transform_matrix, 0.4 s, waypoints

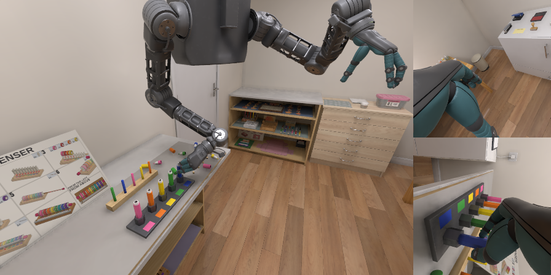R 118 -259 92, -60 -59 -54, 69 -72 1, 14, tips 16 26 125, 15 65 126, 7 45 64, -10 42 56. L 543 168 477, 0 0 -100, -100 0 0, 96, tips 15 12 123, 21 -106 124, 4 -106 125, -13 -107 122. Base. Camera 749 -541 570, -75 50 -43, 56 83 -1
right matrix: 0.394 0.693 -0.604 0.118 0.369 -0.721 -0.587 -0.259 -0.842 0.009 -0.540 0.092; gripper: 0.014; thumb: 0.016 0.026 0.125; index: 0.015 0.065 0.126; middle: 0.007 0.045 0.064; ring: -0.010 0.042 0.056
left matrix: 0.001 -1.000 0.000 0.543 -1.000 -0.001 0.000 0.168 0.000 0.000 -1.000 0.477; gripper: 0.096; thumb: 0.015 0.012 0.123; index: 0.021 -0.106 0.124; middle: 0.004 -0.106 0.125; ring: -0.013 -0.107 0.122
base: 0.000 0.000 0.000

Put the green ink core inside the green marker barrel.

right matrix: 0.529 0.594 -0.605 0.147 0.381 -0.804 -0.456 -0.267 -0.758 0.011 -0.652 0.132; gripper: 0.012; thumb: 0.016 0.027 0.125; index: 0.015 0.066 0.126; middle: 0.006 0.043 0.069; ring: -0.010 0.040 0.065
